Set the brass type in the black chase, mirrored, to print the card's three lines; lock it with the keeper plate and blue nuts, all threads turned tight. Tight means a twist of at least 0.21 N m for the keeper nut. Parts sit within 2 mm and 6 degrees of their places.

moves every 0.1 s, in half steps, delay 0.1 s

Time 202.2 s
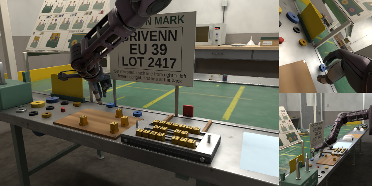C514 R466551438521595521486482597038t513514605i520564605m505564605r492534556l482532550e506478370

R509512524489438464500e500510498
R511514526491454472500e490508506
R511512528493470480500e484508508
R509510520496484488500e488508504
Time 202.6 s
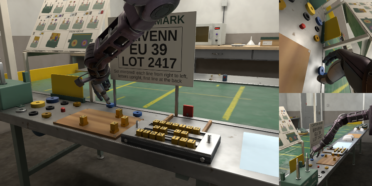C514 R468554442533591525449495586038t513514605i520564605m505564605r492534556l482532550e505479370

hold
R500500500
hold
hold
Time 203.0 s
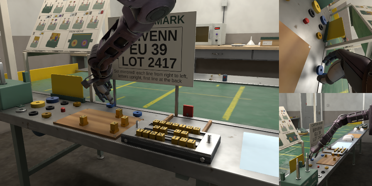C514 R470555445535590525443499582038t513514605i520564605m505564605r492534556l482532550e504480371

R502504506
R504512512
R504520510
R502522504
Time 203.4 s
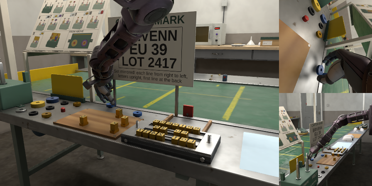C514 R470557447535590525443499582038t513514605i520564605m505564605r492534556l483532550e502482371

R500514502
R500508500
Rl499501500
Ri500501500
hold
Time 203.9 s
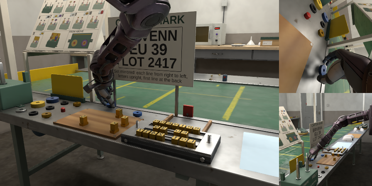C514 R470559447536590526443499582038t513514605i520564605m505564605r492534556l482533550e501483371

Rt500505500i500496500m500495500
hold
Rt500505500m500495500l500499500
Rt500505500i500496500m500495500
Rt500505500i500496500m500495500
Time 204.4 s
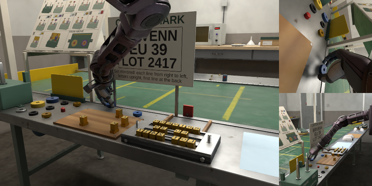C514 R470559447535590526443499582029t513519605i520562605m505559605r492534556l482533550e501483371

Rt500505500i500496500m500495500
Rt500500499i500495500m500500499
Ri500495500
Ri500495500
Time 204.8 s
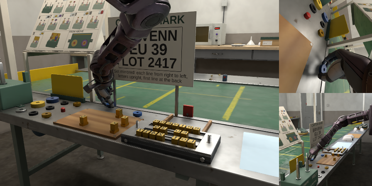C514 R470559447535590526443499582026t513520605i520558605m505558606r492534556l482533550e501483371

Ri500495500
R502502498i500499500
Rt500506499i500498499m500498500r500500499
Rt501511498i500496498m500496499r500500497l501500498
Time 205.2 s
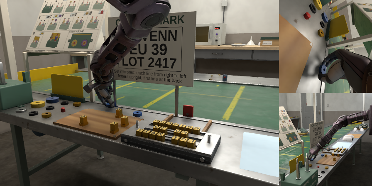C514 R470559447535590526443499582026t513519604i520557606m505558605r492534556l482533550e501483371

Rt501513497i500494498m500495498
R500496498t501511498
R498484496i499493499r500500497l500500498
R494472488t501508498i499494499m500496499
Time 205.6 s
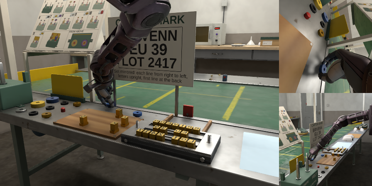C514 R470558447536590526443499582024t513521604i520556605m505557604r492533553l483533548e502482371

R485462472t500507499i499496499m500497500l500500498
R487456456500504500500r500500498l500500498
R505450444500514502500m500497499r500500498
R528458429498524504500t501509498i499495499m500496499r500500498l500501498
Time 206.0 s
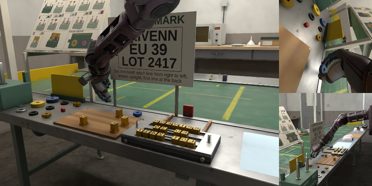C514 R469550439536590524446499584024t513520604i520556605m505558605r492533550l482533545e509477368

R544478411498534504500t501511498i499494499r500501498
R551494399498540502500t501511497m500495498
R551498395498542502500t501512497i500493498m500494498l500501499
R551500395498542500500r500501499
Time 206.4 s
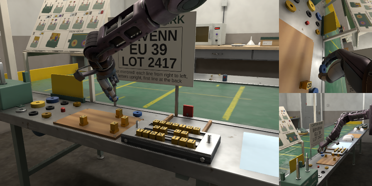C514 R479546420539591514469499595023t513521604i520556605m505557605r492534548l482534544e521477359

R553502393498542498500
R553502393498542498500e535486463
R549502393498540496500e516452490
R544506405498536496500t502512497r499501499l500501499e489418524
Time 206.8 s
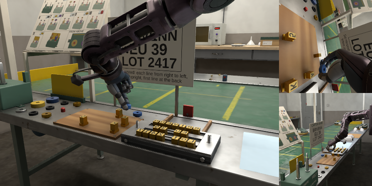C514 R490547398542591502497499600023t513521604i521556605m505557605r492535548l482535543e528474351

R536510425498530496500
R525510453498522496500
R513506476e467460533
Re475472523
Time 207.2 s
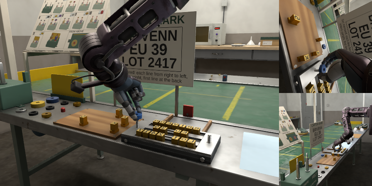C514 R496548387543590496512499599023t513521604i521556605m505557605r491536547l482536542e524462357

hold
Rt500508498i499495499m500496499r500501500
hold
hold
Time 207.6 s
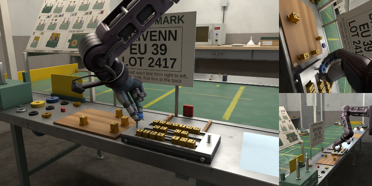C514 R496548387543590495513499599024t513520604i520556605m506557605r491536547l482536542e523461358

R496500500
R496502502502500498500e490498510
R496504502e490502510
R498506500e494504506
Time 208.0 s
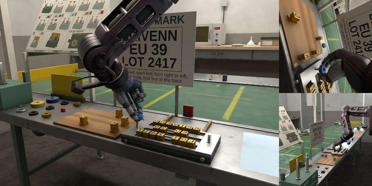C514 R496549387544590496513498599024t513520604i520556605m506557605r491536547l482536542e521461360

R498510498
R498514500
R498516500
R498516500
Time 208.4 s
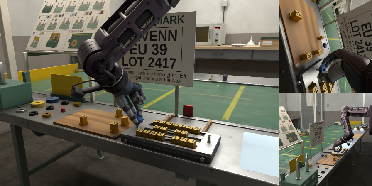C514 R496551387544590496513498599024t513520604i520556605m506557605r491536547l482536542e521462360

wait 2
Rt501510498
Rt501509498
Rt501510498
R500500500504510514500t502512498i499494499m499495498
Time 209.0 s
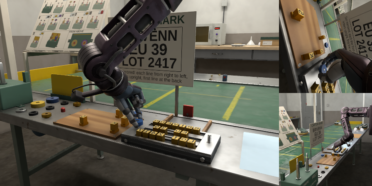C514 R496553387544590496513498599024t513520604i520556605m506557605r491536547l482536542e521464360

R504498500507528538500t501510498
R508498500515550554500t502512498
R510498498522570559500t502513497i499494498m500494498
R508498498523588547500t502509498i499495499m500496499e533536455
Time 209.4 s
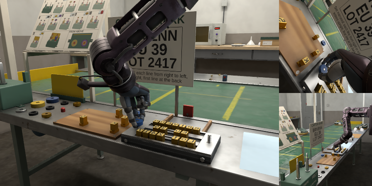C514 R497553387511599496544498590023t512521604i520556606m505556604r491536547l482536542e531467349

R502500498513600524500t503509498e475500533
R498500500504608506500t503510498
R498498502500610498500i499493498
R498498502498610496500t503511497e416460578
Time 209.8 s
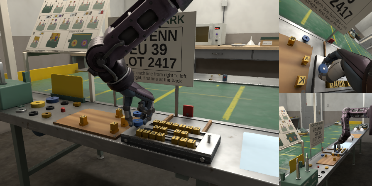C514 R497553386499600500593501536022t512521604i520556606m505555604r491536547l482536542e521464360

R498498500498610498500t504512497i499493498m500496499e431474556
R498498502500612498500e451490537
R498498502500612498500e467502523
R498498502498610500500e484508512
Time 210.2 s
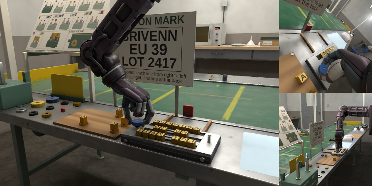C514 R497553386500600500592500460022t512521604i520556606m505555604r491536547l482536542e511461368

R498498502498612500500e492512506
R498498502500610500500e500510500
R498498502500612500500
R498498502500612500500
